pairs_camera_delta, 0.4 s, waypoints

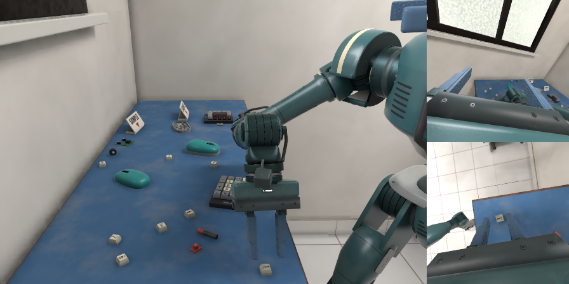R 94 189 588, 4 100 -3, -100 4 -7, 36. L 198 -129 341, -93 -7 36, 36 -39 85, 110. Base. Camera 444, 0 -92 -38

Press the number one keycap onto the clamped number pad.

R: position x=-1 y=+2 z=+0 rotation rx=-0.1 ry=+0.0 rz=+0.2 grip=-3 | L: position x=+0 y=+0 z=+0
